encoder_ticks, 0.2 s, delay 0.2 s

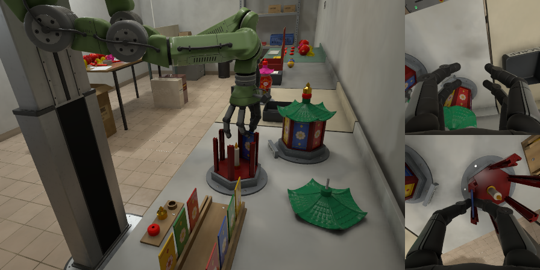R joints -26 25 39 25 144 109 -66, 570 43 130, 0 -1 -100, -54 -84 1, 0, tips 18 -6 146, 18 7 145, -18 51 146, -18 -51 147. L joints 17 5 38 69 128 141 5, 534 325 181, 7 -2 -100, 26 97 0, 44, tips 18 30 147, 18 -30 146, -18 -30 147, -18 30 147. Torso joints 812. Base. Camera 704 -679 473, -32 84 -43, 94 33 -6
1748,2334,2496,2337,3692,3292,1292,0,18,-6,146,18,7,145,-18,51,146,-18,-51,147,2240,2108,2484,2836,3504,3648,2102,44,18,30,147,18,-30,146,-18,-30,147,-18,30,147,812,0,0,2048

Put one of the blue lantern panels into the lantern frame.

1749,2333,2495,2338,3693,3289,1293,19,18,-23,145,18,17,144,-18,51,147,-18,-51,147,2240,2109,2484,2836,3504,3648,2102,44,18,30,147,18,-30,146,-18,-30,146,-18,30,147,812,0,0,2048
